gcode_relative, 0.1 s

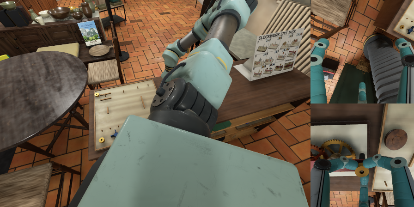R 149 -615 79, 0 0 -100, 99 13 0, 19, tips 0 -18 131, 16 1 130, -14 13 131. L 488 56 375, 0 0 -100, 0 -100 0, 142, tips 0 82 147, 71 -41 147, -71 -41 147. Base. Head -71 53. Camera 48 -73 654, 19 -57 -80, -95 -33 0

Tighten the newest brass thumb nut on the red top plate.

T1 G91 G1 X0.0 Y0.0 Z0.0 A0.0 B0.0 C0.0 S3.7
